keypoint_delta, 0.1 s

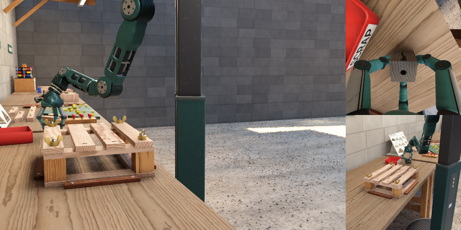R -542 260 1632, 0 100 0, 80 0 60, 56, tips 0 -38 152, 33 19 152, -29 17 151. Base. Camera 306, 0 13 99, 100 0 0

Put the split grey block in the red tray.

R495479496512500509488500491t500514497i486492496m510494497 B500500500
